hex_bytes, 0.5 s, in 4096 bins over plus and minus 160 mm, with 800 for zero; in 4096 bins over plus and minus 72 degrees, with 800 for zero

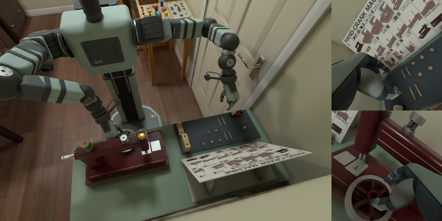R -202 727 313, 32 94 8, 25 -1 -97, 29, tips 13 11 105, 13 68 105, 5 37 62, -8 34 56. L 278 656 443, 0 100 0, -41 0 91, 24, tips 13 -13 104, 13 -65 106, 5 -36 62, -8 -34 55. Base. Camera 849, 0 85 53, 100 0 0

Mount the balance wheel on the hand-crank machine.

800800800800800800A258008008008008008008008008008008008007AF7FA82F800800800B29800800800800800800800800800800800800800800800
